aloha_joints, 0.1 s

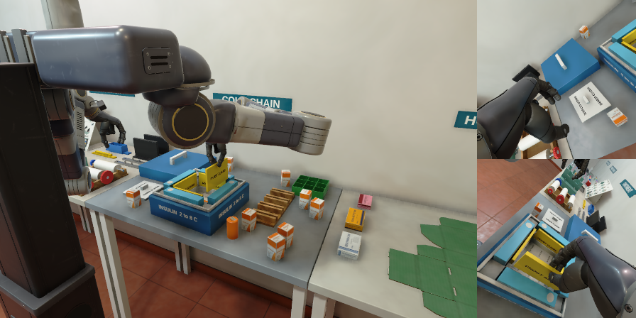R joints 34 77 -89 85 102 -61 -44, 479 -29 208, 0 1 -100, 4 100 1, 3, tips 15 37 124, 23 55 126, 6 55 124, -10 42 56, -22 42 51. L joints 53 27 -8 119 32 -113 -24, 383 390 252, 0 0 -100, -100 0 0, 48, tips 15 -15 124, 23 -78 125, 6 -78 125, -10 -40 66, -21 -39 60. Torso joints 708. Base. Camera -312 -538 589, 82 44 -36, 47 -88 0
[0.927, 0.468, -0.138, 2.077, 0.558, -1.980, -0.413, 0.50, 0.015, -0.015, 0.124, 0.023, -0.078, 0.125, 0.006, -0.078, 0.125, -0.010, -0.040, 0.066, -0.021, -0.039, 0.060, 0.587, 1.349, -1.553, 1.475, 1.782, -1.063, -0.764, 0.03, 0.015, 0.037, 0.124, 0.023, 0.055, 0.126, 0.006, 0.055, 0.124, -0.010, 0.042, 0.056, -0.022, 0.042, 0.051, 0.708, 0.000, 0.000, 0.000]

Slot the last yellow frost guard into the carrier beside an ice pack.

[0.927, 0.468, -0.138, 2.077, 0.558, -1.980, -0.413, 0.50, 0.015, -0.014, 0.124, 0.023, -0.079, 0.125, 0.007, -0.078, 0.125, -0.010, -0.040, 0.067, -0.021, -0.039, 0.059, 0.587, 1.349, -1.553, 1.475, 1.782, -1.063, -0.764, 0.00, 0.016, 0.053, 0.118, 0.022, 0.044, 0.121, 0.006, 0.047, 0.120, -0.010, 0.043, 0.056, -0.022, 0.042, 0.051, 0.708, 0.000, 0.000, 0.000]
